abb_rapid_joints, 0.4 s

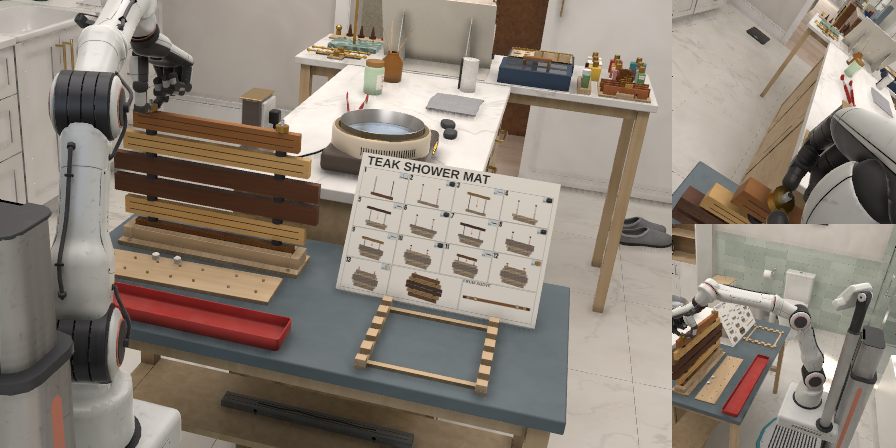R joints -20 16 68 -34 73 2, 697 207 311, 0 0 -100, 100 0 0, 13, tips 26 42 155, 25 89 157, 9 63 99, -14 59 88, -30 58 80. Torso joints 284. Base. Camera -881 -625 856, 88 23 -41, 28 -96 7
MoveAbsJ [-20.2,15.6,67.6,-34.0,73.2,2.4], vmax, fine, tool0;
g_MoveTo 13.0;
Set_thumb [26.2,42.0,154.9];
Set_index [24.8,89.3,156.6];
Set_middle [8.8,63.3,98.8];
Set_ring [-13.8,58.9,88.0];
Set_little [-30.1,57.6,80.0];
Set_torso [284.5];
Set_base [0.0,0.0,0.0];

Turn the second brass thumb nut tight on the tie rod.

MoveAbsJ [-20.3,15.7,67.5,-34.2,73.3,2.4], vmax, fine, tool0;
g_MoveTo 10.2;
Set_thumb [7.6,45.4,155.2];
Set_index [41.5,86.9,156.6];
Set_middle [8.7,63.4,98.3];
Set_ring [-13.8,58.9,87.9];
Set_little [-29.7,57.6,80.2];
Set_base [-0.2,0.1,0.0];
